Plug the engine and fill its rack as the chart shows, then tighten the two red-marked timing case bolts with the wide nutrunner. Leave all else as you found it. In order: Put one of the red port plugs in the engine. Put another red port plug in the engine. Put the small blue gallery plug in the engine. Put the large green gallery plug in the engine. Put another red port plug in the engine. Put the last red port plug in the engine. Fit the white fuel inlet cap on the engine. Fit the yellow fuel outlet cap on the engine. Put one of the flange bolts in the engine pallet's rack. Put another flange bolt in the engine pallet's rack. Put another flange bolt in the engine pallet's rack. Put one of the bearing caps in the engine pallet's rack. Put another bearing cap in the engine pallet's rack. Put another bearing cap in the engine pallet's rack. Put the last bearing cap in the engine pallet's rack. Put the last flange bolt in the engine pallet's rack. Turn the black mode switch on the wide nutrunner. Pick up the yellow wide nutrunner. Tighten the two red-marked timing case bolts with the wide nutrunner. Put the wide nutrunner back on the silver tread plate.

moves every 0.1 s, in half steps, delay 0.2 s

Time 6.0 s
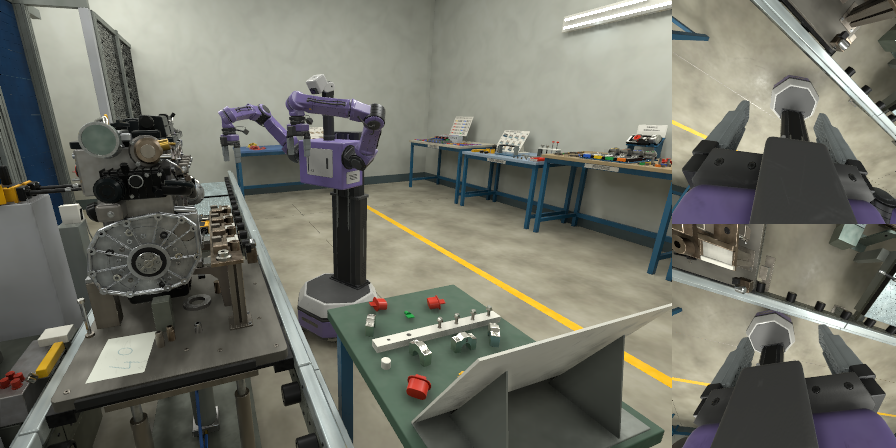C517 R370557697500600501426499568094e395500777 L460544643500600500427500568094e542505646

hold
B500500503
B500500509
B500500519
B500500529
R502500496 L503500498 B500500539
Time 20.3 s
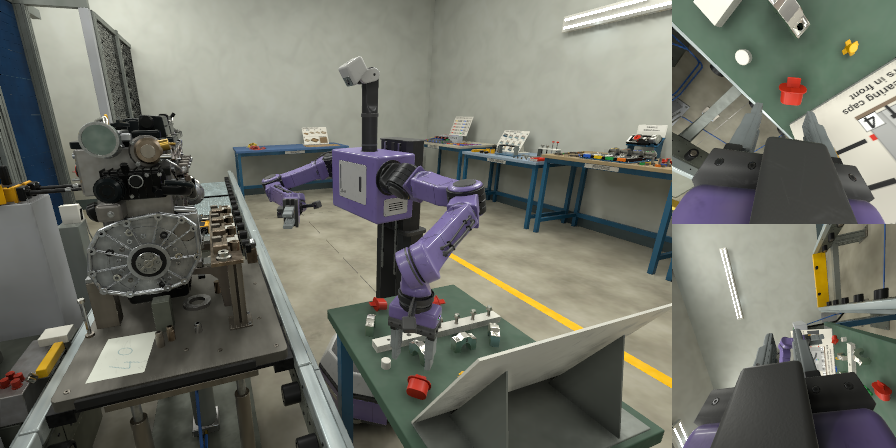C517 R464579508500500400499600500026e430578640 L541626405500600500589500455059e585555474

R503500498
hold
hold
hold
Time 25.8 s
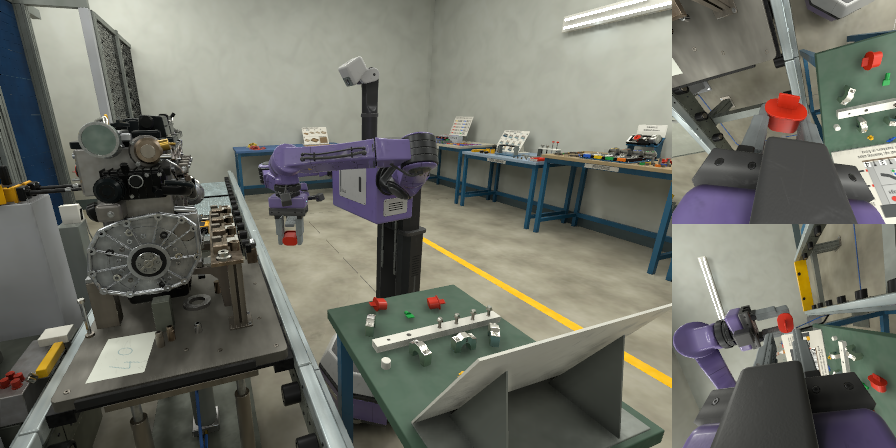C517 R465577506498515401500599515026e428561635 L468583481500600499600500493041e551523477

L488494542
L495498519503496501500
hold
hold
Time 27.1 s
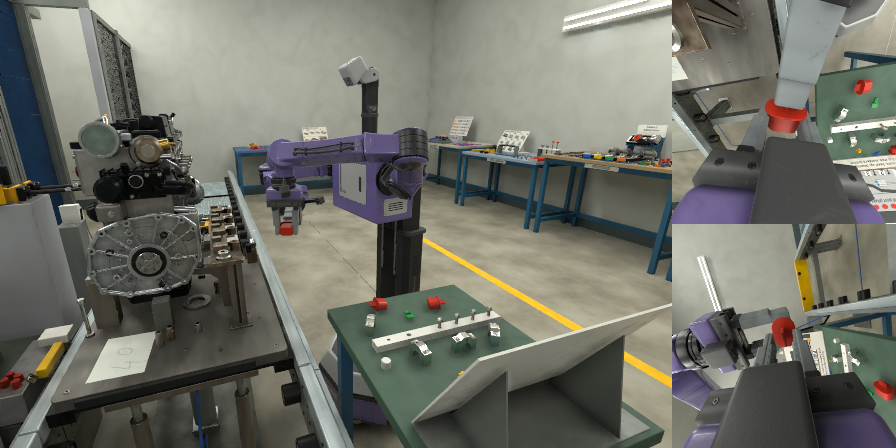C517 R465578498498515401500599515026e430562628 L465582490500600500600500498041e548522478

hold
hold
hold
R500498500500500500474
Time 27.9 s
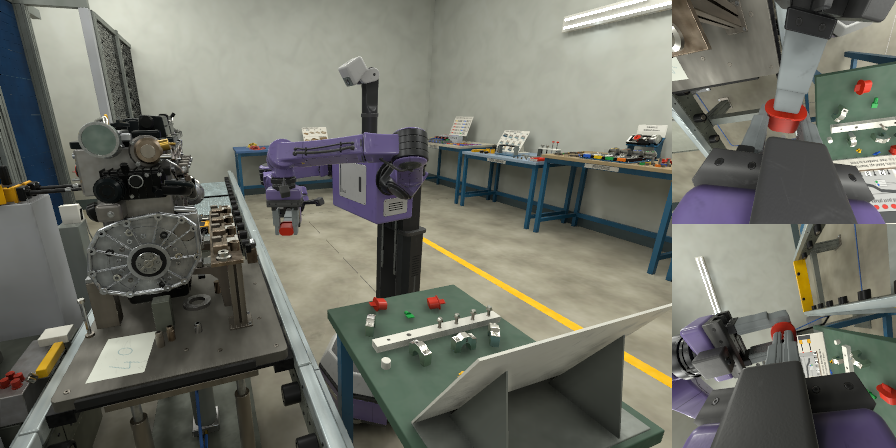C517 R465578496498516401501599516003e430562626 L465582491500600500600500498041e548522478

hold
L500500500500500500516
hold
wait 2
L500492500
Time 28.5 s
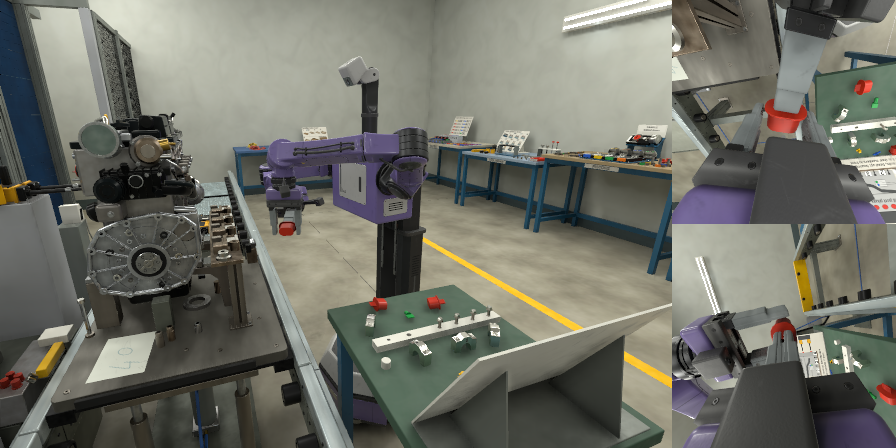C517 R465578496498516401501599516003e430562626 L465582491500600500600500498057e548522478

L501476502
L501452502
L501426502
L500418500
L500424500
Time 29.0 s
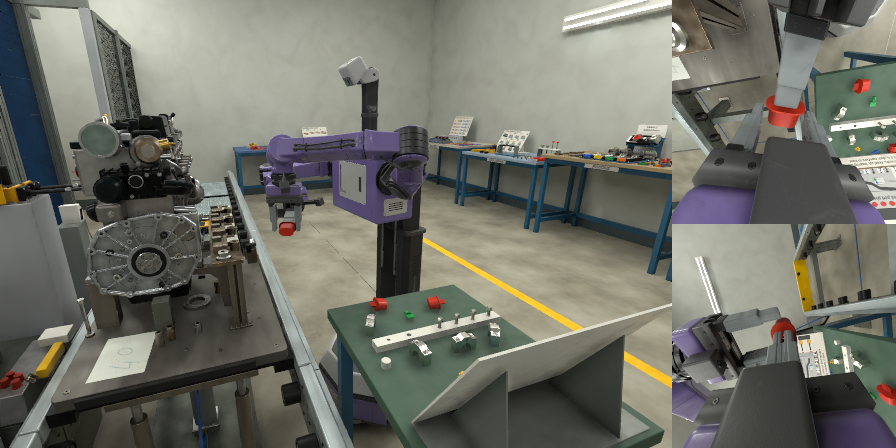C517 R465578496498516401501599516003e430562626 L465576491500600500600500498057e548520479

L502446499
L500468500
L500486500
hold
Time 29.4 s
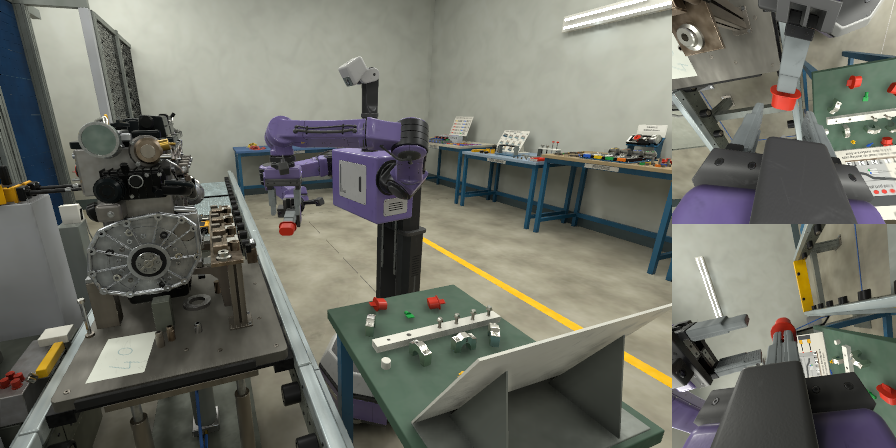C517 R465578496498516401501599516003e430562626 L465566491500600500600500498057e548516482

hold
B500500501
B496500510
B489500527
R504498500 L506498499 B482499546
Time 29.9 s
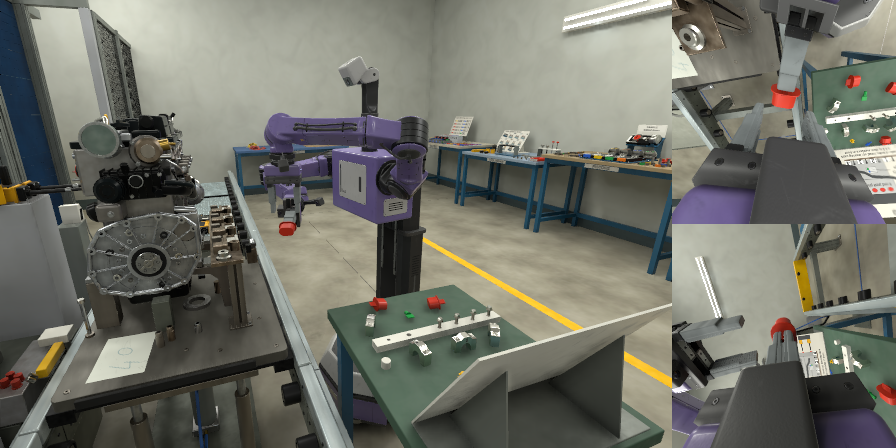C517 R465578496498516401501599516003e430562626 L465565490500600500600500498057e548516482

R511496498499500503500 B478499559
L511498498 B475499564
B476499561
B480499552
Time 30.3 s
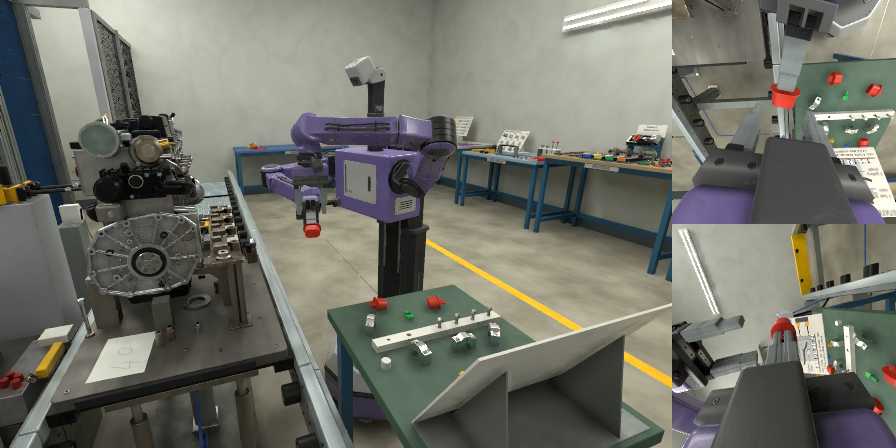C517 R487578490512516402498599516003e434562617 L488565485500600500599500512057e567516486

B487499536
L496500500 B494500516
R493502500 L493500500
hold
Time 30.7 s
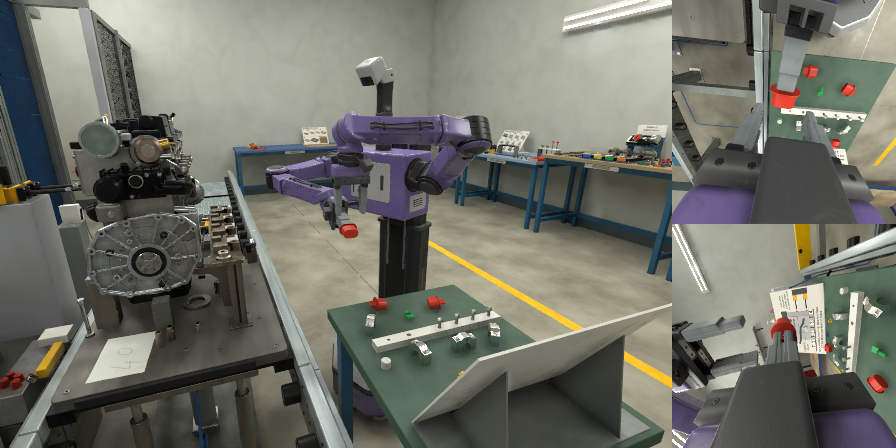C517 R510578488524516404495599515003e440562604 L511565482499600500597501525057e592516496

L494500501
hold
hold
hold
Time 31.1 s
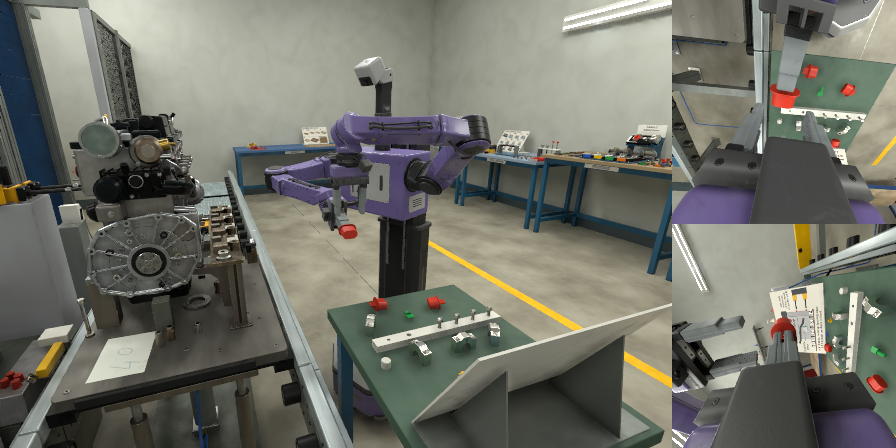C517 R508578488524516404496599515003e440562604 L510565483500600500597500525057e592516496

hold
R487492505500504500500 L503506498499506498500
R473484514498508501500 L510514494499516498500
R449468528498518501500 L519530489498530497500
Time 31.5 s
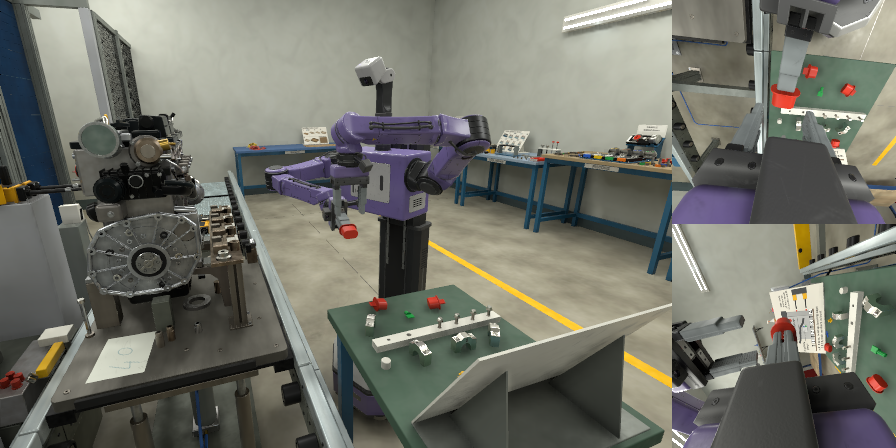C517 R508578488524516404496599515003e440562604 L510566482500600500597500524057e592516496

R425454538497526502500 L526544485498544497500
R398438551497534502500 L535562484497560495500
R378428561497540502500 L542576484496572493503
R367422570497544502500e464452584 L547588489496578493500
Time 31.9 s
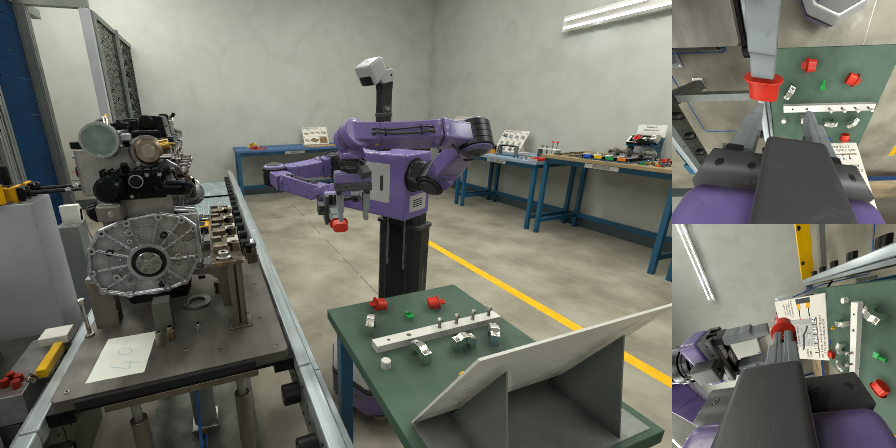C517 R500573492515515402497599515003e438559608 L513570481501600499600499508057e594517495

R360422574495546503500 L549596496499580494500
R357426576495548503500 L548602506501582495500
R355428577495550503500 L548608514502582496500
R353430578494550501500 L547612524503582498500
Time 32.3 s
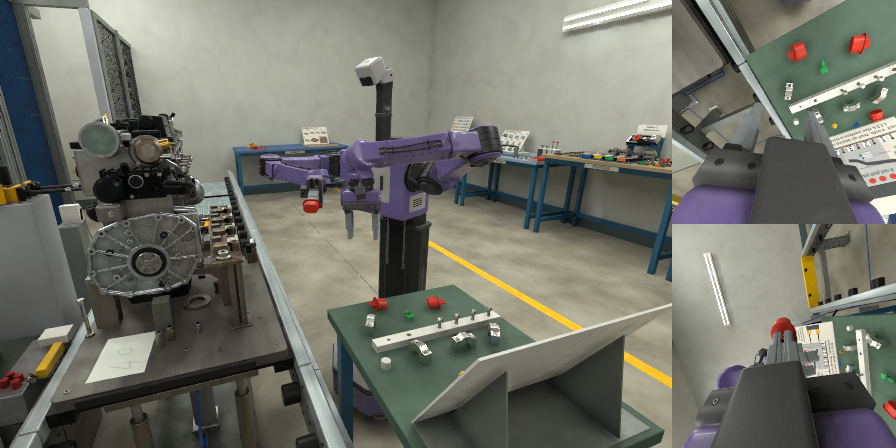C517 R480562502493513401498599513003e432551620 L520584479504600496594495467060e599522494

R353432581494550501500e490470585 L544618532504582500500
R351436582495550503500e493476583 L543624542505582501500
R350440584495552503500e498478578 L542626547505580501500
R348444585495552503500e502480573 L539620549507574503500
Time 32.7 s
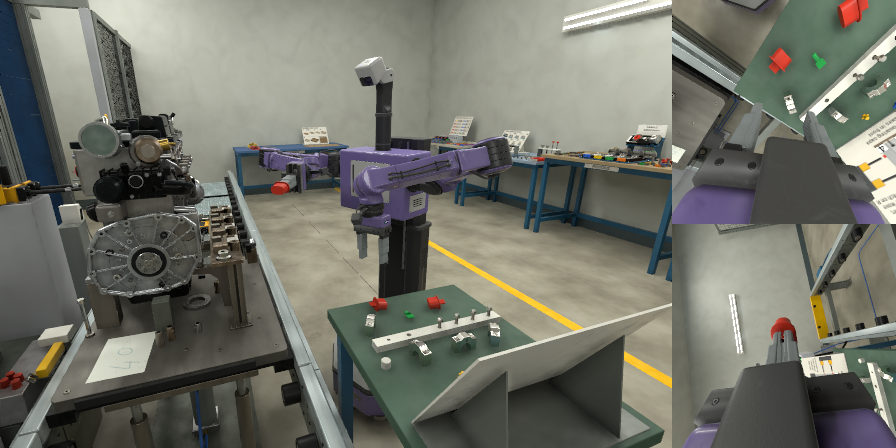C517 R454550516464509407500600510003e429544638 L528604483504600497566495425060e607531491

R349448587494552501500e504484570 L533610548507566503500
R348450588495552503500e506488564 L526588540505550504500
R347454591495552503500e506496557 L518564531505536504500
R347458591495554503500 L510536520502522503500
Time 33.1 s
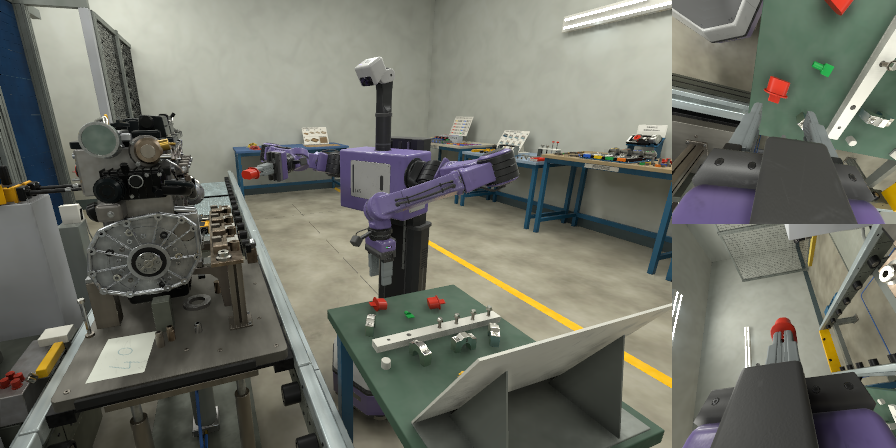C517 R431541529440506420501600507003e429542650 L533622490502600499534498406060e611538491

R346464594494554501500
R348468593494554501500
R348472593495554503500 L500502500
R359476588495550503500
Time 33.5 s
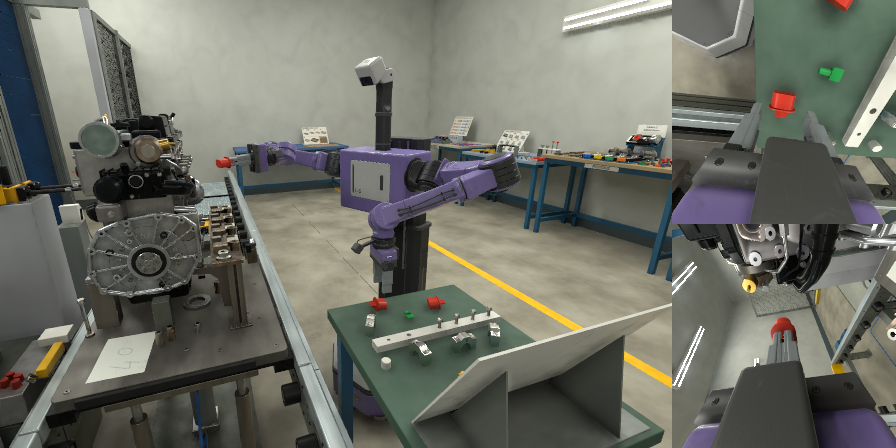C517 R410536541423503437501600504003e430541656 L534627493500600500525500403060e612540491

R377480578495544503500
R402486563497534502500
R430490546498526501500e499506503
R458496527e499506498
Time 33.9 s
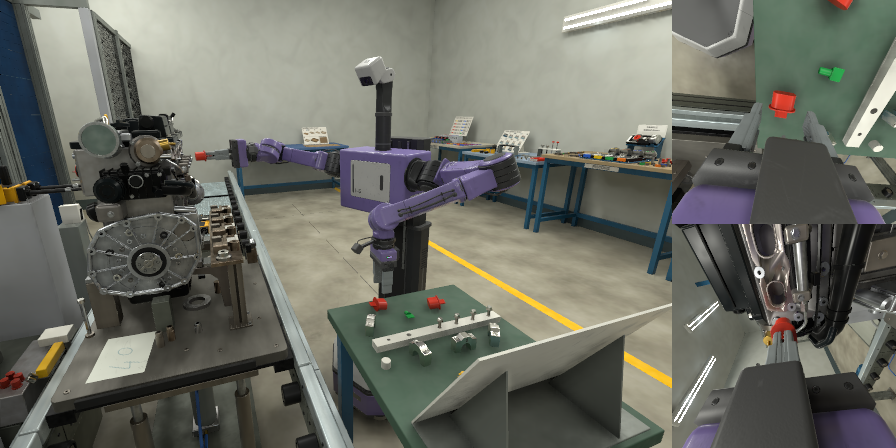C517 R387532555408500460500600500003e431541660 L534627493500600500525500403060e612540491

R480498514
hold
hold
hold
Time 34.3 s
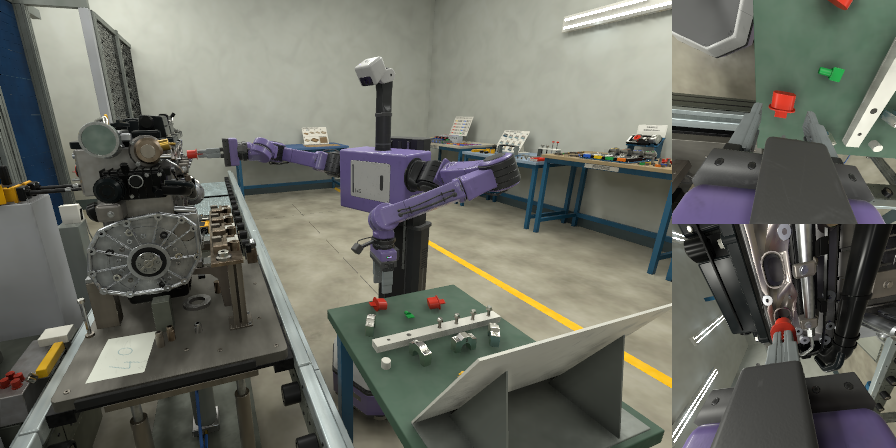C517 R382531559406500466500600500003e431541660 L534627493500600500525500403060e612540491

R490500494 L500516500
R478500490 L500534500
R465500484 L502558499
R457500482 L501574497
R458498483 L501574497
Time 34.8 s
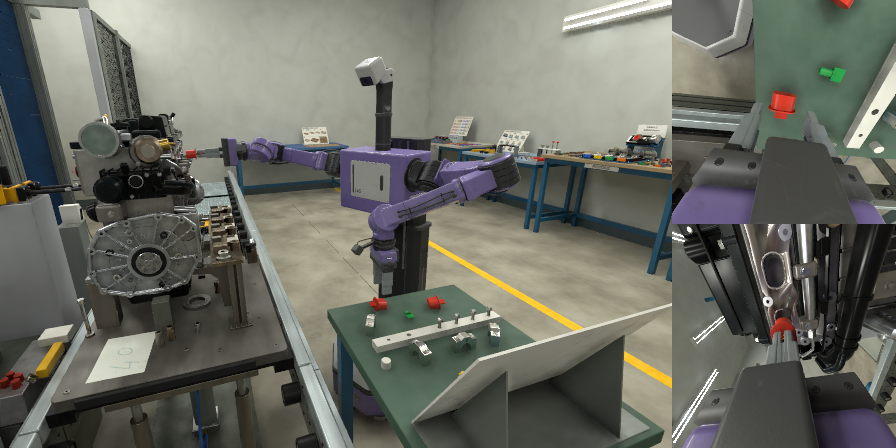C517 R380531558406500467500600500003e430541660 L534629493500600500525500403060e611540490

R464498486 L500564500
R476498491 L500546500
R484498496 L501532502
R489500497 L500518500
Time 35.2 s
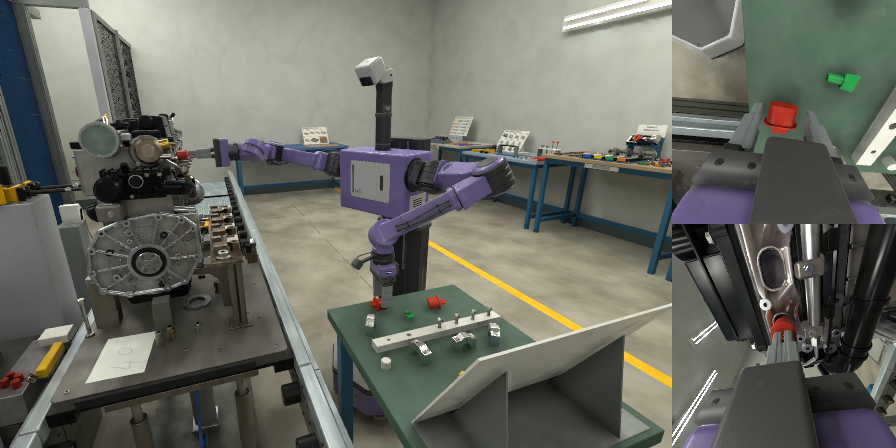C517 R373531555406500467500600500003e430541657 L534641492500600500525500403060e606543488

L499510498
R489500497498502501500
hold
L497502499500500500460
